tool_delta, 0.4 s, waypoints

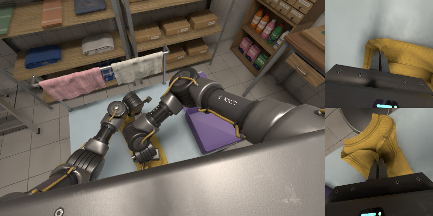R -70 750 148, -2 100 7, -100 -1 -9, 3. L -142 762 381, -6 99 16, 44 17 -88, 3. Base. Head -12 60. Camera 788, 0 87 50, 100 0 0

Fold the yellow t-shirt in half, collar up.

R500501505500501500498 L500500501500500501497 B500500500 E499500
